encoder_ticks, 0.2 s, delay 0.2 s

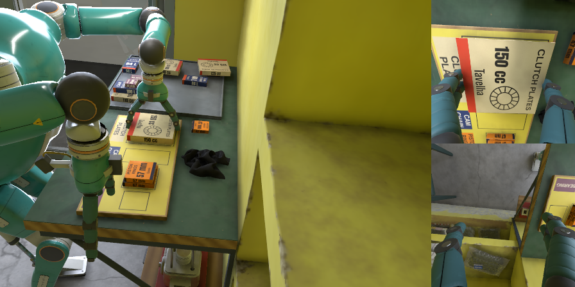R joints 131 127 -90 110 105 -102 -79, 340 -523 164, 0 -1 -100, 0 100 -1, 126, tips 0 -75 146, 12 74 147, -12 74 147. L joints 113 38 -72 107 -89 92 87, 417 -20 40, 0 0 -100, 99 -12 0, 126, tips 0 75 145, 12 -72 146, -12 -72 146. Torso joints 376. Base. Camera 452 -988 654, 14 81 -57, 99 -11 9
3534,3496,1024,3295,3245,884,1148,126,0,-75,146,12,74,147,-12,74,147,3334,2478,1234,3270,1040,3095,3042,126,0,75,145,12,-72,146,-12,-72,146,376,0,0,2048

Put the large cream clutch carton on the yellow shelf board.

3533,3495,1024,3294,3245,885,1148,126,0,-75,146,12,74,147,-12,74,147,3327,2476,1229,3270,1030,3089,3041,116,0,53,151,12,-55,151,-12,-56,150,377,0,0,2048
